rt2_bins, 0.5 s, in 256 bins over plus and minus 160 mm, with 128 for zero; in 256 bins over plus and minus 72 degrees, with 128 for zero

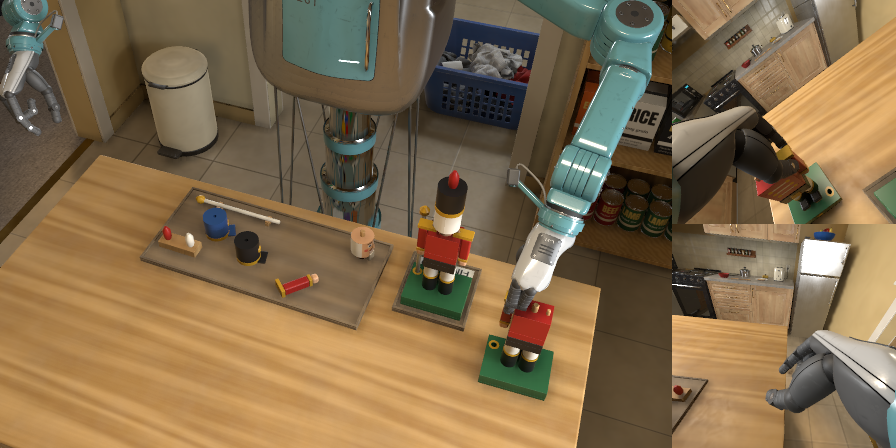R 451 -449 1091, 14 56 -82, 97 -24 0, 17, tips 15 24 124, 15 70 126, 7 43 74. L 511 473 1074, 1 -15 -99, -100 -3 0, 5, tips 15 -33 124, 16 -61 125, 7 -45 63. Base. Camera 1231 488 1972, -62 -27 -73, -39 92 -1

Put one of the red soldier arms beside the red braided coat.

0 128 128 128 128 128 128 210 128 128 128 128 128 128 128 128 128 128 128 122 128 128 128 255 128 128 128 128 128 128 128 128 128 128 128 128
